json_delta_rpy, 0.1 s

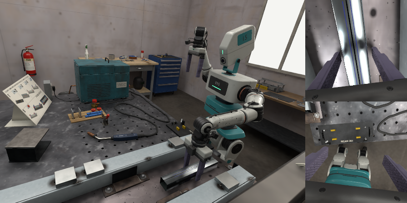R 373 -4 472, 0 0 -100, 0 -100 0, 128. L 581 478 107, 0 0 -100, -22 98 1, 72. Base. Camera 1009 995 719, -32 -86 -39, -95 31 10

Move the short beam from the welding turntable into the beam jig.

{"left": {"grip": 0.26}}
